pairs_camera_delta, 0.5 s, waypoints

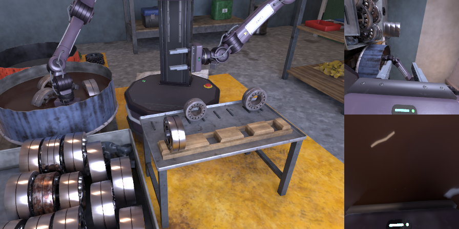R -478 34 1224, 1 85 52, 100 3 -6, 34. L 1 -220 1025, -96 16 -23, -1 -85 -52, 56. Base. Camera 872, -1 -85 -52

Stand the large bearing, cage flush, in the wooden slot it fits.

R: position x=+5 y=+5 z=+8 rotation rx=-0.8 ry=-54.6 rz=-33.5 grip=+25 | L: position x=+0 y=+0 z=+0 rotation rx=+0.3 ry=-0.3 rz=-0.2 | base forward=+0 left=+0 turn_left=+0.0
